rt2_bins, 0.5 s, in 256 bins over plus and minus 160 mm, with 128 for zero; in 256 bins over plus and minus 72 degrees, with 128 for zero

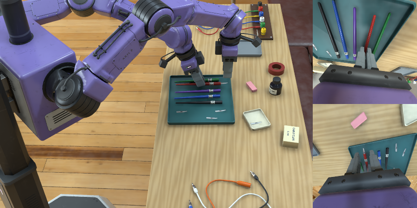R 621 -273 78, -2 1 -100, -69 -72 1, 30. L 558 -206 28, 26 -25 -93, 69 72 0, 8. Camera -335 -1138 1074, 45 60 -66, 77 -64 -6

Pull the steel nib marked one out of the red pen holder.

0 128 130 127 128 128 128 175 128 128 139 128 128 128 255
